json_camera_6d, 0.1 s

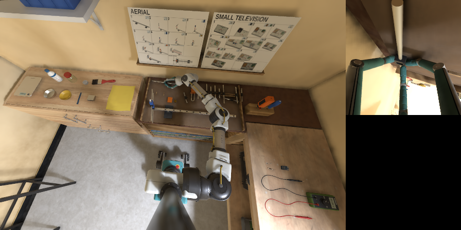R -68 -303 1088, -75 -6 65, -44 79 -43, 18, tips 0 -27 201, 8 6 200, -8 4 199. Base. Camera 934, 0 -36 -93
{"arm": {"position": [-0.068, -0.303, 1.088], "rotation": [0.490, 0.612, 0.621, -0.438, 0.789, -0.431], "gripper": 0.018, "thumb": [0.000, -0.027, 0.201], "index": [0.008, 0.006, 0.200], "middle": [-0.008, 0.004, 0.199]}, "base": [0.000, 0.000, 0.000]}

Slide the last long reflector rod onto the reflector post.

{"arm": {"position": [-0.068, -0.303, 1.088], "rotation": [0.490, 0.612, 0.621, -0.438, 0.789, -0.431], "gripper": 0.003, "thumb": [0.000, -0.018, 0.199], "index": [0.008, 0.000, 0.199], "middle": [-0.008, 0.004, 0.199]}, "base": [0.000, 0.000, 0.000]}
